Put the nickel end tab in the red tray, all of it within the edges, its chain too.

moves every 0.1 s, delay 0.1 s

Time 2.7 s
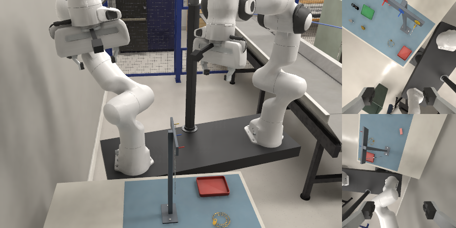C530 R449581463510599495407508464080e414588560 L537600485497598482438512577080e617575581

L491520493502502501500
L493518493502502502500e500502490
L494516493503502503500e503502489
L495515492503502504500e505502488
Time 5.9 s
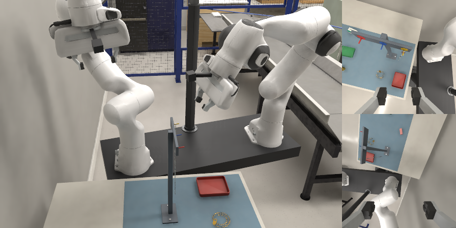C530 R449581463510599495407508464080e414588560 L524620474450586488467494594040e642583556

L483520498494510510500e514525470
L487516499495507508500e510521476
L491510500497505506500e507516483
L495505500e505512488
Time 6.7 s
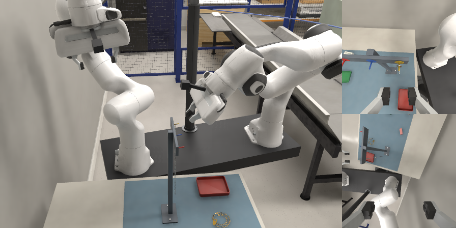C530 R449581463510599495407508464080e414588560 L516630473434574489485500599028e649596541

hold
L495503499500501500500e498507492
L489507498e496514485
L485513496501502500500e492517482
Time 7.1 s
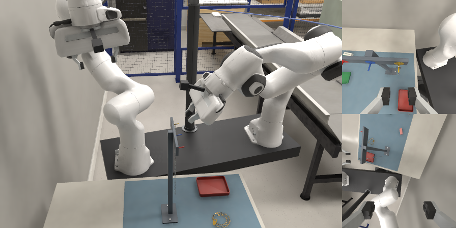C530 R449581463510599495407508464080e414588560 L514631473434574490486500599028e649598539

L482516498500503500500e489518481
L483515498500502500500e489514485
L487513499500502500500
L492508499
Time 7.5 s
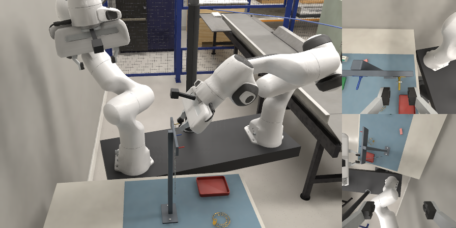C530 R449581463510599495407508464080e414588560 L507637472434574493489500599028e645605532

L495505499
hold
hold
hold
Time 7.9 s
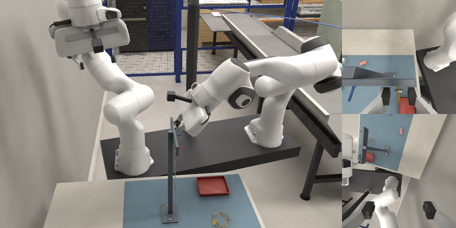C530 R449581463510599495407508464080e414588560 L505639472433574493490500599028e643606530

L500501500500500500472
hold
hold
hold
hold
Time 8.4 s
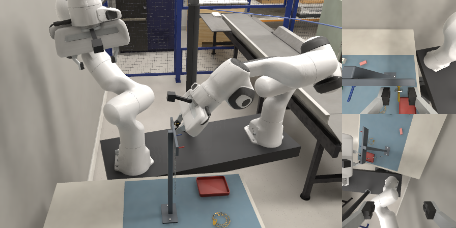C530 R449581463510599495407508464080e414588560 L505639472433574493490500599028e643606530

hold
hold
hold
hold
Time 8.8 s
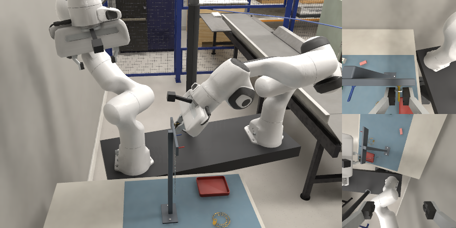C530 R449581463510599495407508464080e414588560 L505639472433574493490500599011e643606530

hold
L501499500
L503498500
L506498500
L508499501
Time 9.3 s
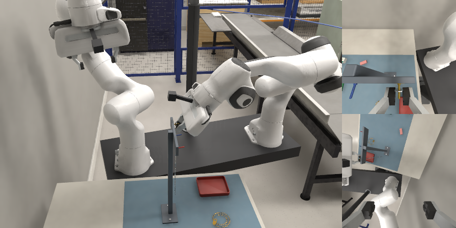C530 R449581463510599495407508464080e414588560 L506639471433574493490500599011e643606531

L510499502
L513498502e514504501
L517498503e518508500
L520498505501501499500e520505503
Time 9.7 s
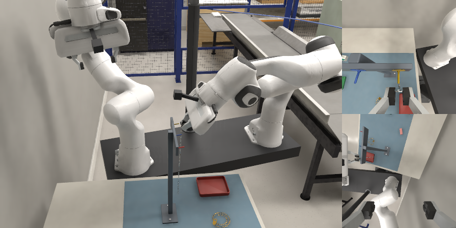C530 R449581463511599495407508464080e414588560 L513638473433574493490500599011e650607532

L523497508e522500508
L526496511500500499500e524498512
L529496513500500498500
L530496514
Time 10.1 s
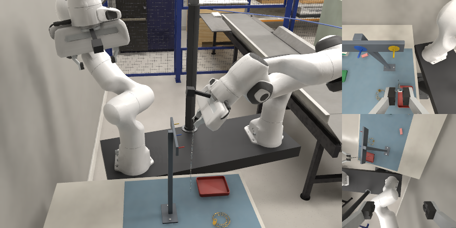C530 R449581463511599495407508464080e414588560 L522636476434575492490501599011e658607535

L528497514
L527497514501500499500
L524497514501501498500
L521497513501501498500
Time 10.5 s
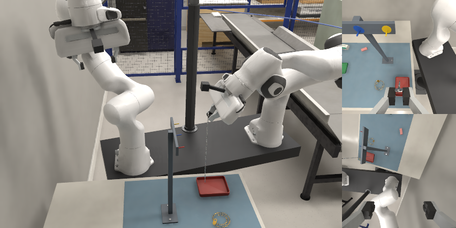C530 R449581463511599495407508464080e414588560 L536635483436576493490501599011e672607544

L517498511
L514498509501500498500
L510499506
L505499504
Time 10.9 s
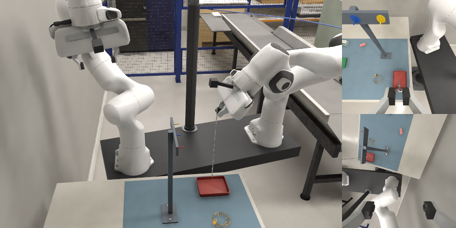C530 R449581463510599495407508464080e414588560 L542634487437578493490500599011e677608548

L502500501
L501500500
hold
hold
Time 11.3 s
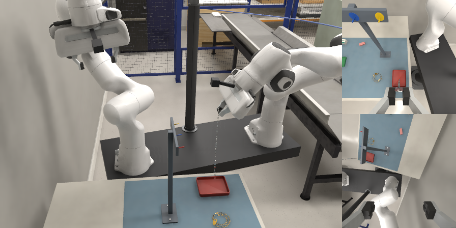C530 R449581463510599495407508464080e414588560 L543634488438578494490500599011e678608548

hold
hold
hold
hold
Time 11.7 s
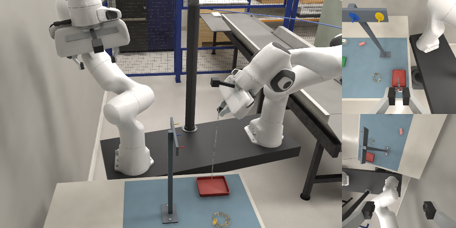C530 R449581463510599495407508464080e414588560 L543634488438578494490500599011e678608548

hold
hold
hold
hold
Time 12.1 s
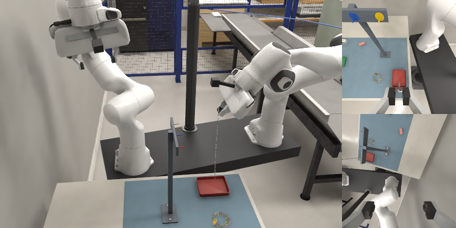C530 R449581463510599495407508464080e414588560 L543634488438578494490500599011e678608548

hold
hold
hold
L500501500
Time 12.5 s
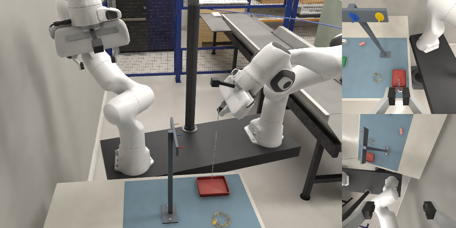C530 R449581463510599495407508464080e414588560 L543634488438578494490500599011e678608548

L500507500e502506496
L500515500e504513492
L500529500e504513492
L500540500
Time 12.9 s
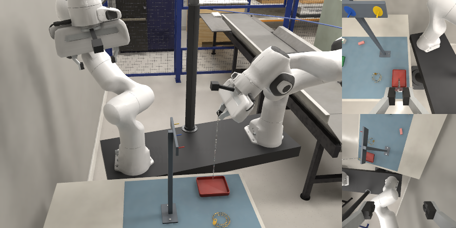C530 R449581463510599495407508464080e414588560 L543639488437578494490500599011e679611547

L499547500
L500548500
L499548501
L499549500
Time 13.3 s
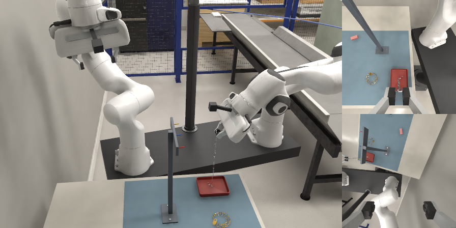C530 R449581463510599495407508464080e414588560 L543659488437578494490500600011e679615544

L499549500
L499549500
L499549500
L499548500
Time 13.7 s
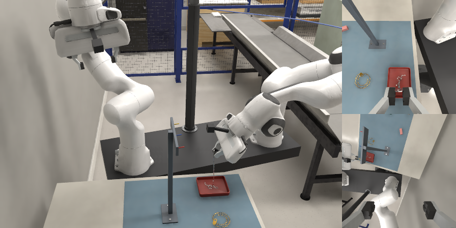C530 R449581463510599495407508464080e414588560 L542681488437578494490500600011e676618539

L498548500
L497548500
L496545500
L496540500
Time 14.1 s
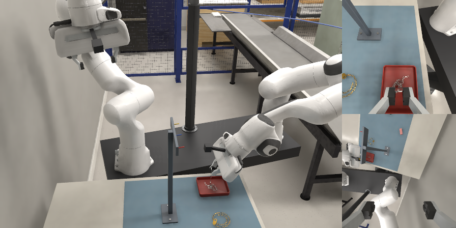C530 R449581463510599495407508464080e414588560 L541703488437578494490500600011e670622531

L495533499
L495525499
L496516500
L497509500
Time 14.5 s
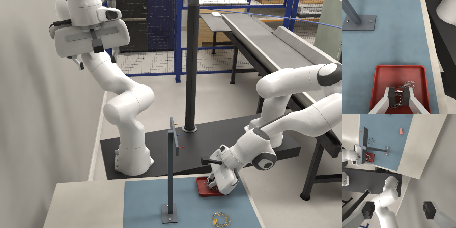C530 R449581463510599495407508464080e414588560 L539716487437578494490500600011e663628525

L498504500
L499502500
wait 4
L500500500500500500517
hold
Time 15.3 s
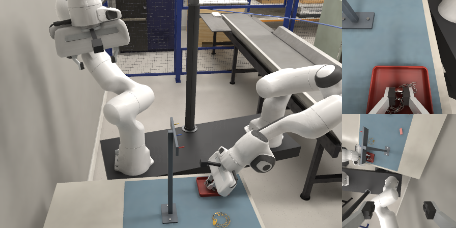C530 R449581463510599495407508464080e414588560 L538718487438578494490500599011e661629524

L500501500
hold
hold
hold
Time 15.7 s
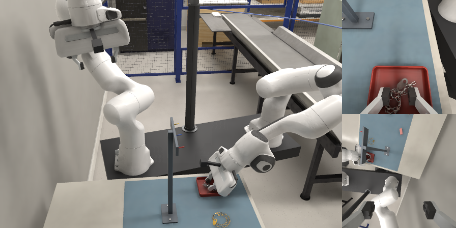C530 R449581463510599495407508464080e414588560 L538718487437578494490500599028e661629524

L500497500
L501491500
L505482500
L511471501
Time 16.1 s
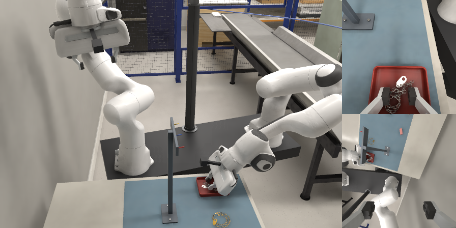C530 R449581463510599495407508464080e414588560 L538716487437578494490500599028e662628525

L519463502
L527461502
L528468502
L521478502
